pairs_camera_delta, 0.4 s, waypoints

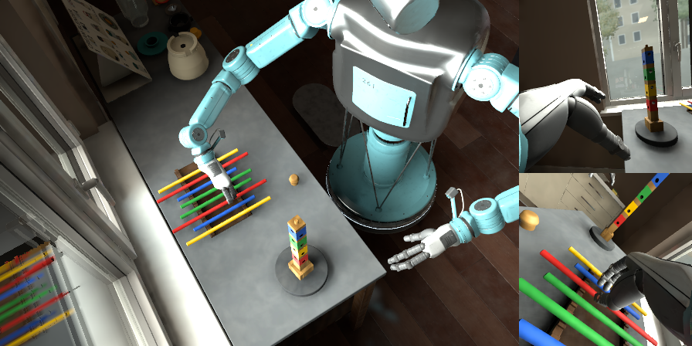R -98 67 1530, 20 61 76, 47 63 -62, 14, tips 15 33 124, 23 61 126, 6 61 125. L 361 196 1233, -68 32 66, 53 -41 74, 96, tips 15 12 123, 21 -106 124, 4 -106 125. Base. Camera 2094, -11 -49 -86

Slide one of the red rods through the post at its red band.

R: position x=+5 y=+14 z=+17 grip=+1 thumb thumb_x=+0 thumb_y=+0 thumb_z=+0 index index_x=+0 index_y=+0 index_z=+0 middle middle_x=+0 middle_y=+0 middle_z=+0 | L: position x=+0 y=+0 z=+0 thumb thumb_x=+0 thumb_y=+0 thumb_z=+0 index index_x=+0 index_y=+0 index_z=+0 middle middle_x=+0 middle_y=+0 middle_z=+0
